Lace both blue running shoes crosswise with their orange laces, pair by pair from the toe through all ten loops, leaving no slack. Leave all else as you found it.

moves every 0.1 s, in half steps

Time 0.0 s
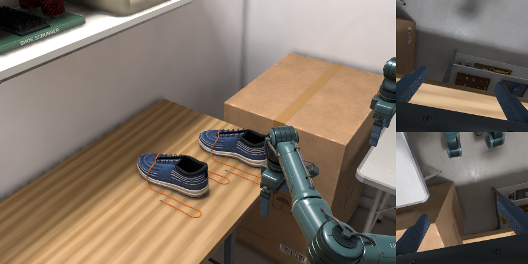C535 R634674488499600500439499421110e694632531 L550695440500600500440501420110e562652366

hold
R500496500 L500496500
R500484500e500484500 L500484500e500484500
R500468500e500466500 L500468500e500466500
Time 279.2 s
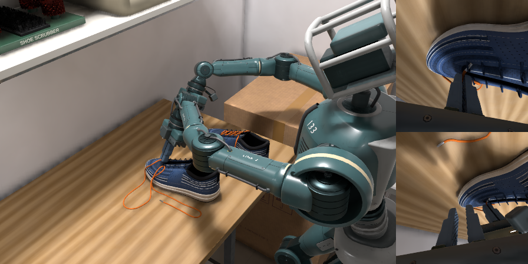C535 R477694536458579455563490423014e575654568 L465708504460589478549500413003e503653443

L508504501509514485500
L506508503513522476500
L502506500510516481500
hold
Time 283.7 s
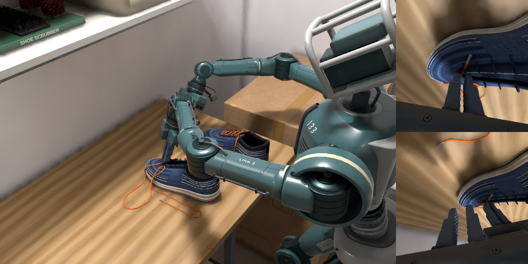C535 R477693536458579455563490423014e575654568 L467707505470595487538499408006e500652438

L486490497502512498505
L490496498502510498500
L496498499
hold
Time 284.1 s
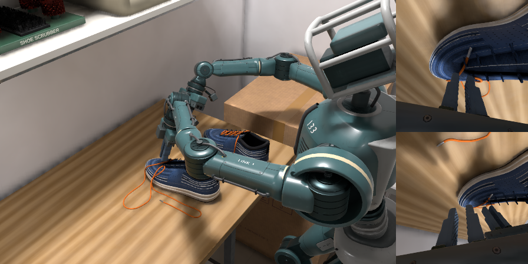C535 R477693536458579455563490423014e575654568 L465706504470595490533500406011e498652436

hold
hold
L500484490499524496519
L500468480497550493500
L498464469498572491500e466480433
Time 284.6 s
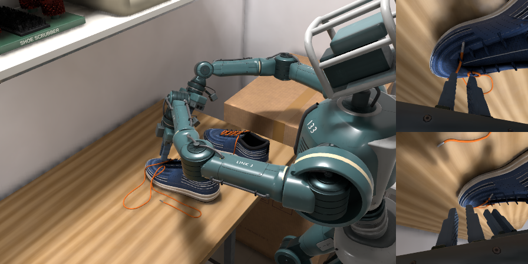C535 R477694536458579455563490423014e575654568 L465703502471596494515499401022e496650431

L503470464496588487500e467480425
L503474460494594487500
R499500496500498498540 L503472460496596487500
R496508479500490488540 L505474460496594487500
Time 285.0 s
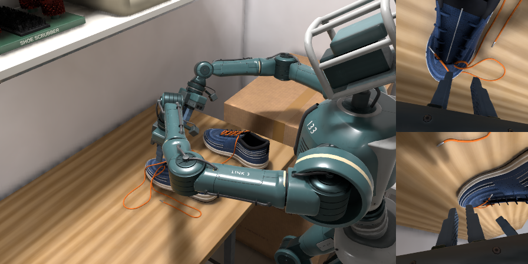C535 R477693535459579455564490423016e574654567 L466696494480598508450497413030e490648415

R494518458498482477540 L506474458494596487500
R492522444497478471537e430490448 L504476456492596490500
R493522440498476469500 L502474456491596496500
R491520439498476467500 L504472456488596500500
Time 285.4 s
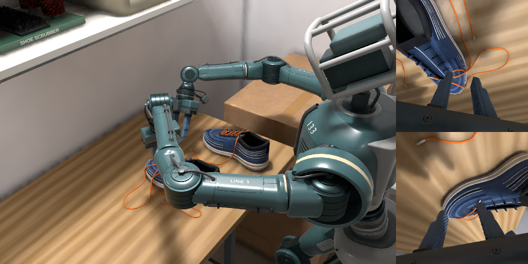C535 R475698525482584449571475434052e560653557 L467691485494599513406499467030e488647405

R491522439498476467500 L502472454488596500500e498476475
R491520450499480473500 L501472453488596500500
R495518460499486482500 L501472451488596500500
R496518477500492490500 L502472454487596502500
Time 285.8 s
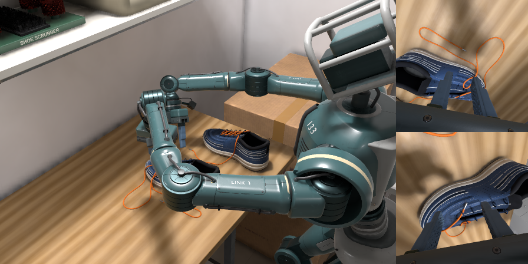C535 R474702513507584447574460446062e545653536 L467684475500600506407498537030e488643400

R496516489 L500474457487588502500
L499484473492556501500
R500504502
hold
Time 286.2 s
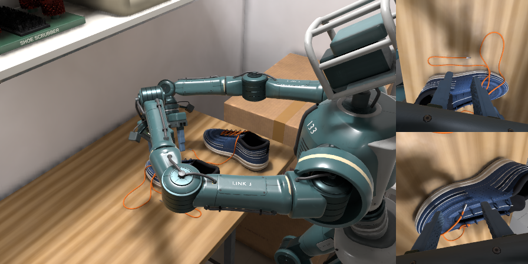C535 R474704512509584447574458447062e543654532 L467681469500600500431500572030e488641398

R500500500 L500500500500500500500
hold
R500500500500500500460
R500502498500500500460
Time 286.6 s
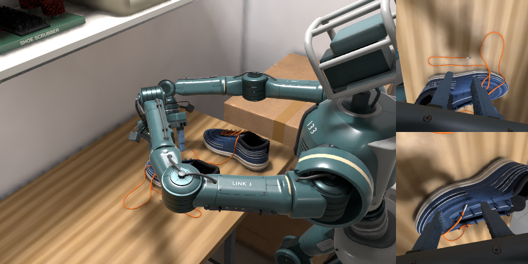C535 R474704512509584447574459447056e543654532 L467681469501600500431500572030e488641398

R503506494500498500460
R505508493500498500467
R505508495
R505508495
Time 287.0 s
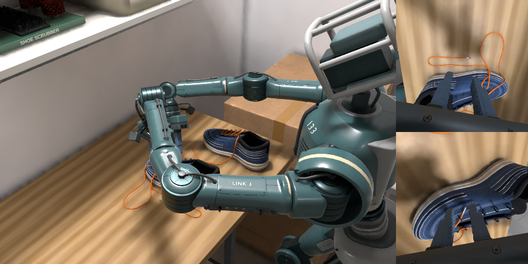C535 R475706511510584447574459448020e544655533 L467681469500600500431500572030e488641398

R503508492
R503508492498498502500
R503510492
R504514491500500500500
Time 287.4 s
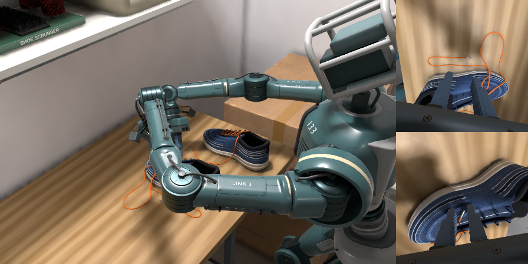C535 R475708509510584446575459449018e545656535 L467681469500600500431500572030e488641398

R502516490
R501512492
R501506496500502498492
R498504498501510494500
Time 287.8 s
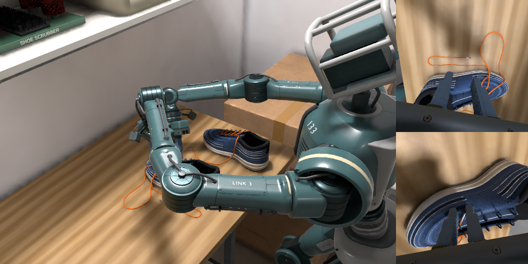C535 R475710508510584447574458447010e545657535 L467681469500600500431500572030e488641398

R496504499502520488500
R496506501503524484500
R496506501503524484500
R498506502502516488500
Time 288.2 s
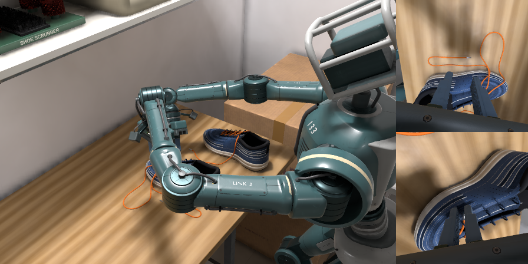C535 R475710508509584446560452436010e544657533 L467681469500600500431500572030e488641398

R498506502501506494490
R500506502
hold
hold
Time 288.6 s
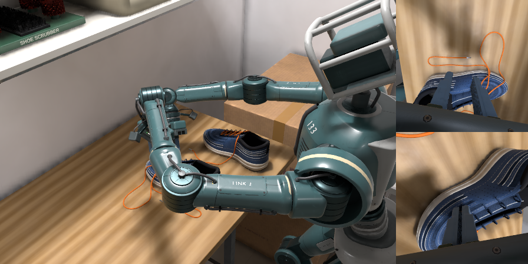C535 R474710508510584446558451435003e544657532 L467681469500600500431500572030e488641398

hold
hold
R511500508504502501500 L502518500500520500494
R524496515510504500500 L502534502500538500500
R530490516524510500500 L502538502500542500500
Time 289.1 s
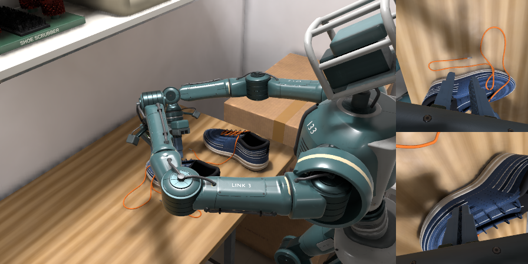C535 R478710510509587451557455431003e547657539 L467685469500600500444500583024e488643397

R531486510538516503500 L504532503500538500500
R535482507548520505500 L502532500500538500500
R542478506556522504500 L502538502500542500500e498510500
R554476506555526502500 L502542502500544500500e498506498
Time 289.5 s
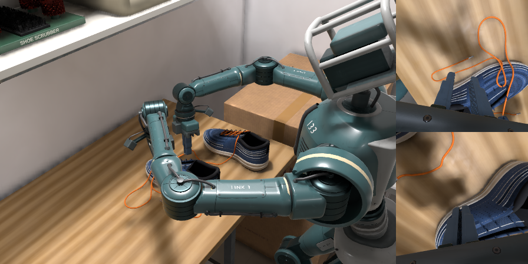C535 R486705512500599486545487412003e553648550 L468693469500600500472500596024e488646397

R573476501541530499500e524446527 L504540501500546500500e498514498
R590478496523532498500e536458537 L504538503500546500500e498520500
R605478491509532498500e548468546 L504538503500546500500e500518500
R614480489500534498500 L502540502500546500500
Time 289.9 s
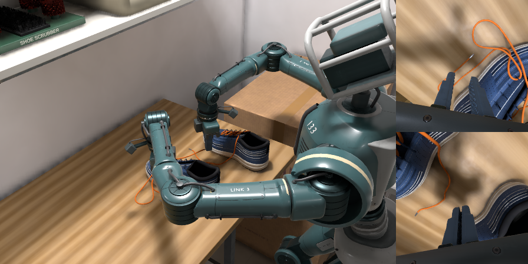C535 R506701511499600501523501403003e561639557 L468702470500600500506500600024e488649397

R616480489498536498500 L502540502500546500500
R598494490498538498500 L504540503500546500500
R564520494500542498500 L504540503500546500500
R527552499500548498500 L502542502500542500500
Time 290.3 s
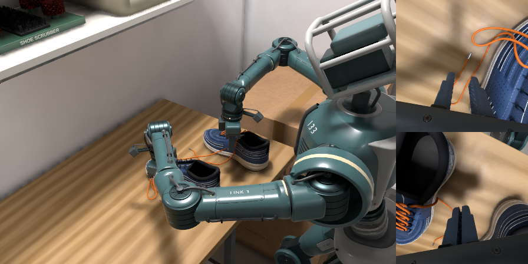C535 R523702509500600501493501400003e571638565 L469710470500600500539500592024e488654397

R491580502498552500500 L502540502500536500500
R471592503500554500500e479542490 L502540502500528500500
R467588500500550500500e473538483 L503538505500518500500
R471572493500544502500 L503538505500510500500
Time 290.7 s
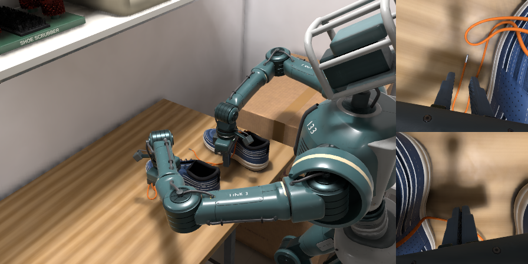C535 R518721509501600500456501410003e567646563 L470719471500600500555500583024e488657398

R477554483500538502500 L503536505
R481534480500528502511 L503528505
R490516488 L502516502
hold
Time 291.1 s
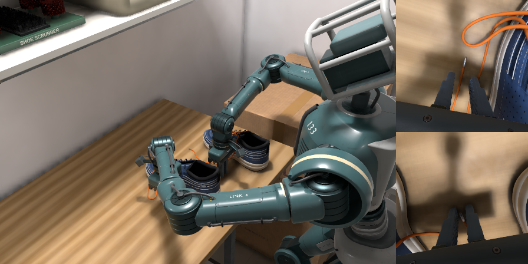C535 R514727507500600500442500418014e563651560 L470724472500600500556500583024e489661399

R500500500500500500500
R493496503500496500522
R478488508500488500500
R467482512500484500500
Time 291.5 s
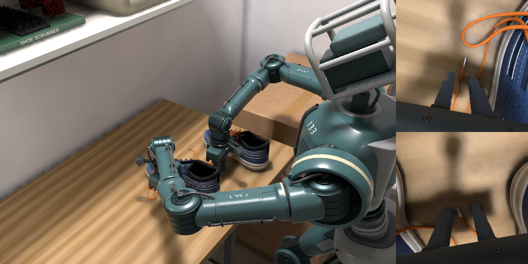C535 R511725508500600500447500415036e563651559 L470724472500600500556500583024e489661399

R463478515500482500500
R469482513500484500500
R484492507
R496498501
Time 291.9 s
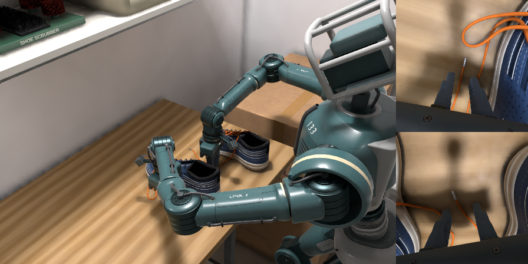C535 R506723510500600500454500411036e561649558 L470724472500600500556500583024e489660399

hold
hold
hold
hold
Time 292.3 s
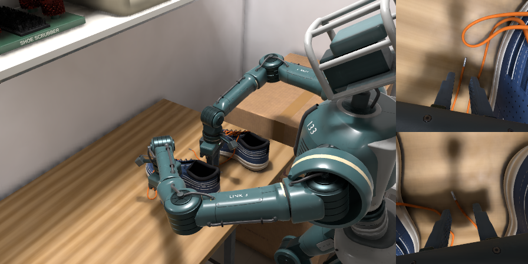C535 R506723510500600500454500411036e561649558 L470724472500600500556500583024e489660399

hold
hold
hold
hold
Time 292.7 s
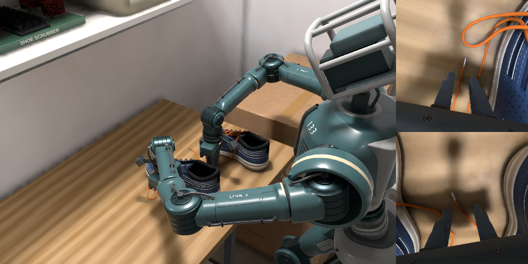C535 R506723510500600500454500411036e561649558 L470724472500600500556500583024e489660399

hold
hold
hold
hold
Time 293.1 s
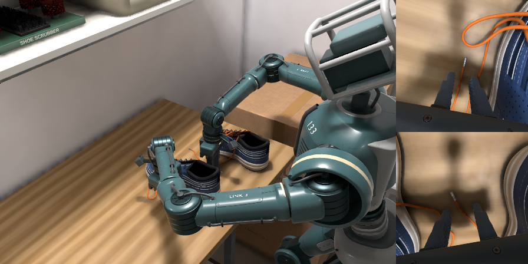C535 R506723510500600500454500411036e561649558 L470724472500600500556500583024e489660399

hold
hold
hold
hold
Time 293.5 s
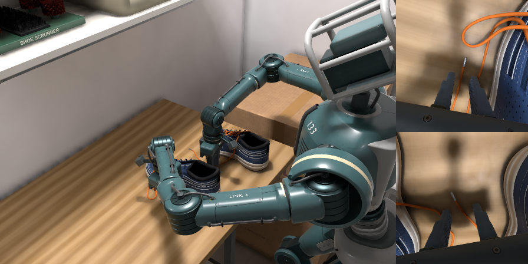C535 R506723510500600500454500411036e561649558 L470724472500600500556500583024e489660399

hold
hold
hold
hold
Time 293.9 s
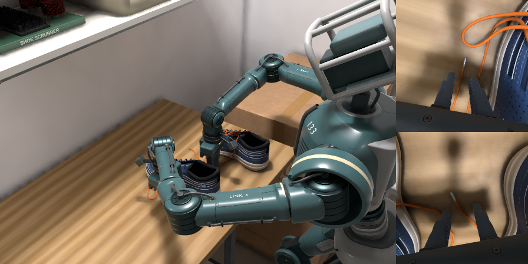C535 R506723510500600500454500411036e561649558 L470724472500600500556500583024e489660399

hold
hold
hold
R500500500500500500479 L500500500500500500488
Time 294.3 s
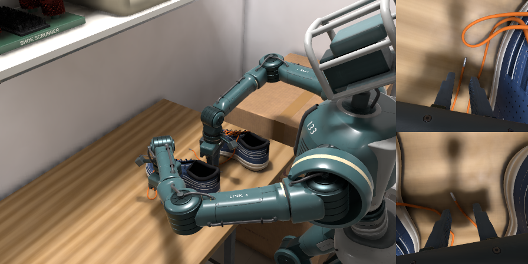C535 R506723510500600500454500411035e561649558 L470724472500600500556500583023e489660399

R500506502500494500500 L500504500
R499510504500488500500 L500510500500498500500
R501514504500486500500 L500514500500496500500
R501514504500486500500 L500514500
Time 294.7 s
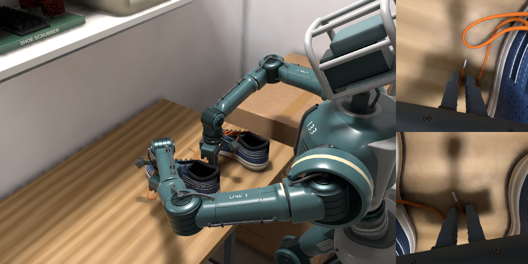C535 R507725510500600500462500408015e561650558 L470726472500600500554500584012e489661399

R501516504500490500500 L500512498
R500516502 L500510498
R500512500 L500508500
R500506500500500500485 L500504500500500498488
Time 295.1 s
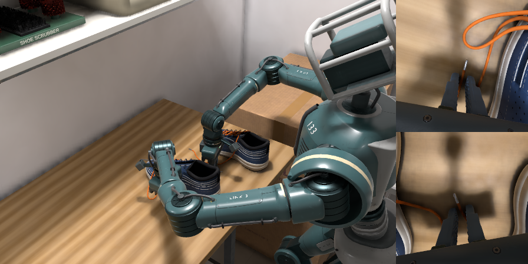C535 R507727511500600500464500407015e561652558 L470728472500600500554500584012e489662399

hold
L498502500
R501504504
hold
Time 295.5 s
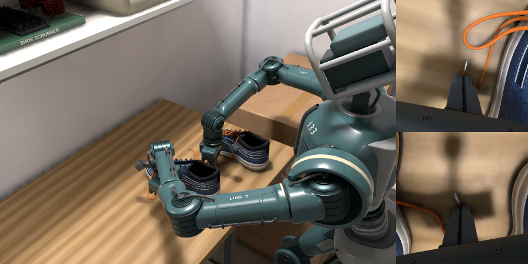C535 R506727510499600500465500406002e561652558 L470728472501600500554500584002e489663399

hold
R501502504
hold
hold
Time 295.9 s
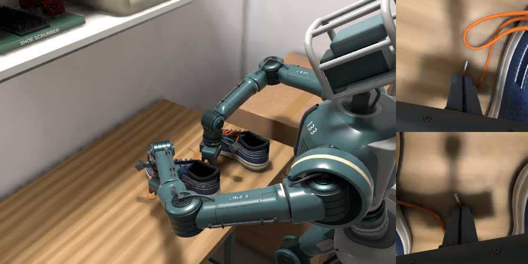C535 R506727510500600500465500406002e561652558 L470728472501600500554500584002e489663399

hold
hold
hold
hold
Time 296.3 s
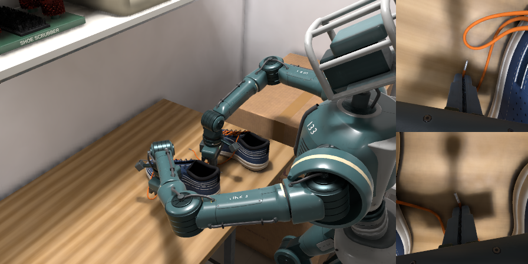C535 R506727510500600500465500407002e561652558 L470728472501600500554500584002e489663399

hold
hold
hold
hold
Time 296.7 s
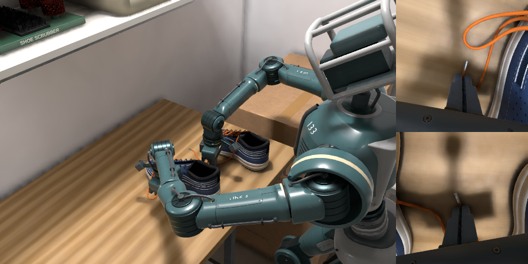C535 R506727511500600500464500407002e561652558 L470728472501600500554500584002e489663399

hold
hold
R494454509500498498500 L492458501502498500500
R487406518500494498500 L484412499502494500500
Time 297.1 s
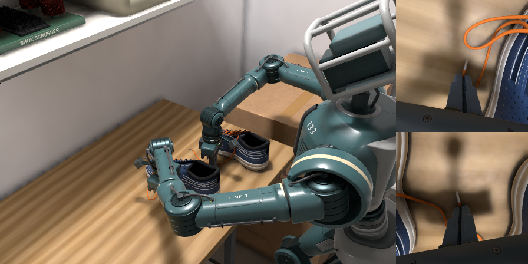C535 R506721512500600500465500406002e562651558 L469722472501600501553499585002e489661399

R473378525500476500500e505438505 L475390491500480500500e495470495
R465380534500458500500e500442498 L469398480500464500500e494446491
R457380543500446498500e499444494 L459406470500450500500
R457382547500442498500 L456412461502442502500
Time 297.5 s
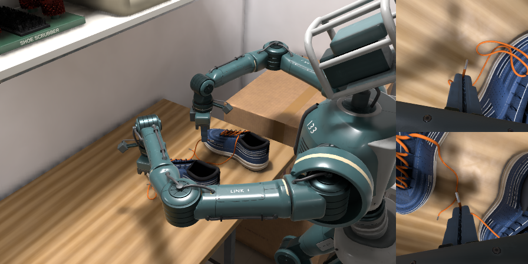C535 R498695520501600501497501400002e562638559 L461700467500600501527499596002e488650396

R456384549500440500500 L454432453506442503500
R460386552500440500500 L447446443507440505500
R475402558504446503500 L443464434509440508500
R491418572509452506500e519462506 L440474430510442510500
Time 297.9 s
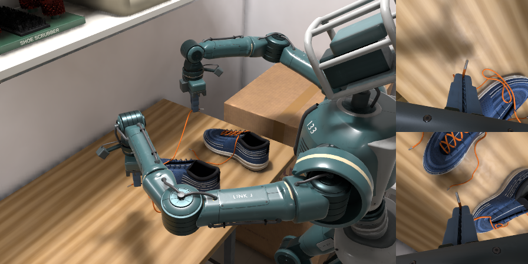C535 R492672532499600502537502407002e561630556 L450690454494600506482493598002e488646387

R514442588512462510500e547472531 L440478428510442512500
R532460600514470515500e570486550 L440476428510442512500
R551478611517478519500e594500564 L440478430510442510500
R560490615516482521500e608510565 L438478427510440510500
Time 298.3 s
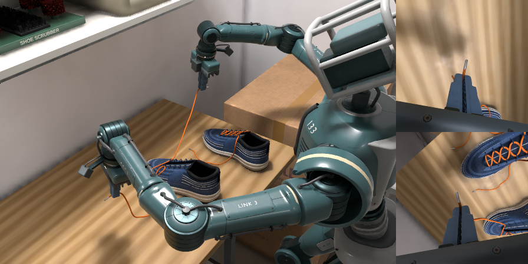C535 R500664554485598512554519418002e576626565 L436685439483598509443483581002e491645376

R564502614512486514500e604518554 L439478426510440512500
R565510612505490505500e588522539 L439478424510442512500
R562524605498494491500e565520524 L439478426510442510500
R561536601490496480500 L441478426510442510500
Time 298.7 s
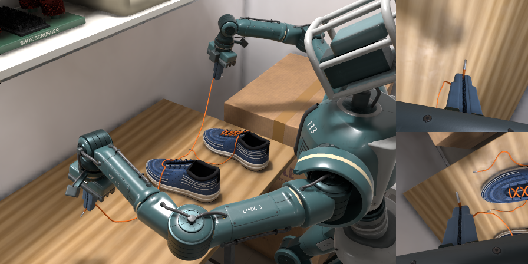C535 R513667578483598513560520422002e595630574 L423680423472596507416472547002e493644370

R559542596483498472500 L442478426510446510500
R557540590481500472500 L446480429508452510500
R545520574488500479500 L458482441505470507500
R533500555494500489500 L470484456502488502500
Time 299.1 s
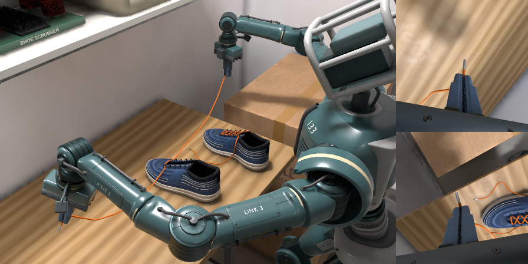C535 R524674596500600501562500422002e595634575 L412676409466594503408466520002e493642368

R519492528 L485490473500496500500
R506496509
L500500500
hold
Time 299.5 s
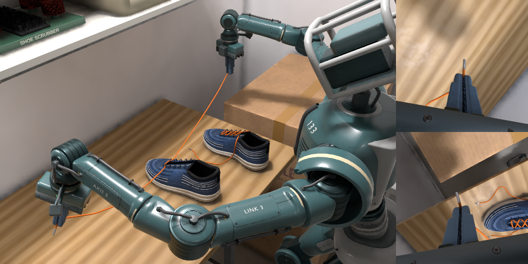C535 R526673598501600501562500422002e595633575 L411675407466594503408466519002e493642368

hold
hold
hold
hold
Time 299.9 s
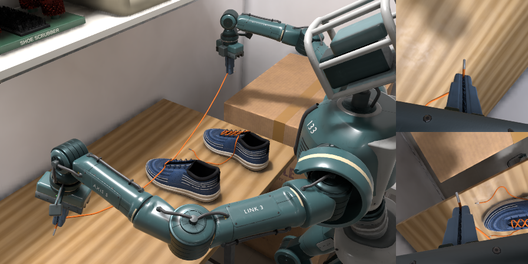C535 R526673598501600501562500422002e595633575 L411675407466594503408466519002e493642368

hold
R502500502 L498500498
R505498507 L495498493
R506496509 L494496491
